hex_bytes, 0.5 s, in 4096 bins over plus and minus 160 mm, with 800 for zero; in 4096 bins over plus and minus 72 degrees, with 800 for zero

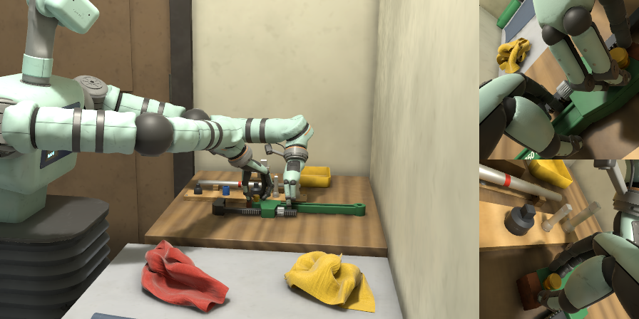R 44 457 1487, 0 100 0, 89 0 46, 27, tips 13 20 105, 20 59 105, 5 59 105. L 131 474 1476, -1 100 0, 11 0 99, 24, tips 13 -14 104, 12 -65 105, 5 -36 63. Base. Camera 496, 0 23 97, 100 0 0

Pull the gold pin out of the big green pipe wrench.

7FE806807800800800CD87FF8437FF8017C18008007BE7FF7FF80380A8017FB800CEF7FE7B080080583D804800800800800800800
